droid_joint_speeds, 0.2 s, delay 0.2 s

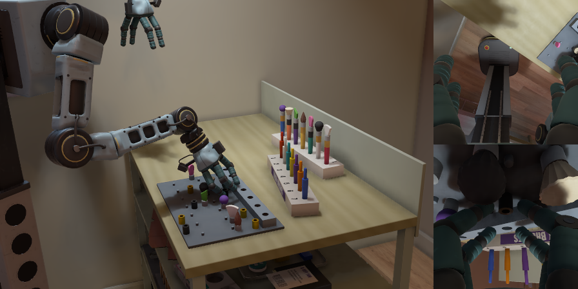R joints -28 5 19 120 -13 -73 -38, 317 -457 38, 25 -49 -84, 89 45 0, 25, tips 19 -20 131, 19 21 131, -19 20 131, -19 -20 131. L joints 108 3 -86 83 -73 97 -9, 406 -70 390, 0 0 -100, 0 -100 0, 112, tips 19 66 131, 19 -66 131, -19 -66 131, -19 66 131. Torso joints 791. Base. Camera -635 -1209 610, 72 60 -35, 62 -78 -5

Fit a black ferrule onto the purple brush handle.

[0.01, 0.00, 0.00, 0.00, 0.00, 0.00, 0.00, 0.85, 0.000, 0.020, 0.000, 0.000, -0.023, -0.005, 0.000, -0.017, 0.000, 0.000, 0.016, 0.001, 0.00, 0.00, 0.00, 0.00, 0.00, 0.00, 0.00, 0.00, 0.000, 0.000, 0.000, 0.000, 0.000, 0.000, 0.000, 0.000, 0.000, 0.000, 0.000, 0.000, 0.000, 0.000, 0.000, 0.00]
